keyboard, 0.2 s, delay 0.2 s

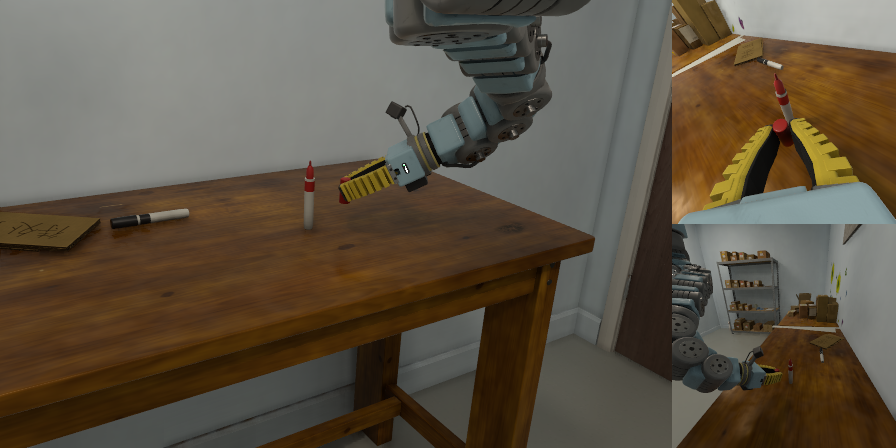R 32 335 1040, -86 50 9, 10 0 99, 14. Camera 414, 2 36 93, 100 -4 0

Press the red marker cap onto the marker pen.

> w1 x7
